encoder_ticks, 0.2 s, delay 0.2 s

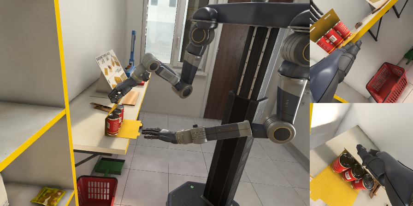R joints 69 14 -64 114 -7 -88 27, 440 -319 972, -3 -4 -100, 86 -52 0, 0, tips 64 96 79, 23 80 105, 5 84 111, -13 79 106, -32 69 91. L joints -43 1 -8 67 63 -15 -69, 310 -180 772, 17 -38 -91, -36 83 -42, 29, tips 55 -104 74, 27 -144 97, 4 -153 102, -18 -145 97, -39 -121 88. Torso joints 688. Camera 870 406 1348, -60 -70 -39, -78 62 9
2829,2211,1319,3343,1972,1043,2355,0,64,96,79,23,80,105,5,84,111,-13,79,106,-32,69,91,1557,2056,1951,2811,2764,1881,1258,29,55,-104,74,27,-144,97,4,-153,102,-18,-145,97,-39,-121,88,688

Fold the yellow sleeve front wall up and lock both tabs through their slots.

2863,2144,1302,3349,1928,1077,2320,0,64,96,79,23,80,105,5,84,111,-13,79,106,-32,69,91,1553,2129,1958,2760,2722,1866,1310,29,55,-105,74,27,-144,97,4,-153,102,-18,-146,96,-40,-123,85,688
